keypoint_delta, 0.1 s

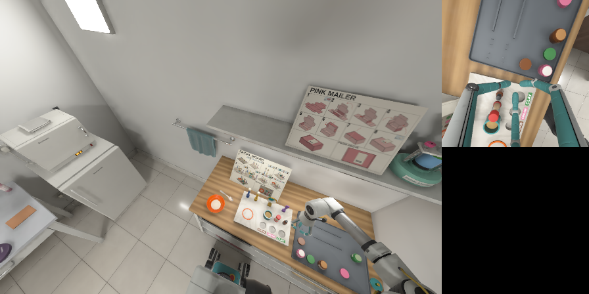R 487 1039 240, 6 100 -8, -63 -2 -78, 24, tips 0 -19 199, 16 9 199, -16 9 199. Base. Camera 1164, 0 74 67, 100 1 0

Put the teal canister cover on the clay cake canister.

R557501459508499502510498489t500500500i500500500m500500500 B500500500
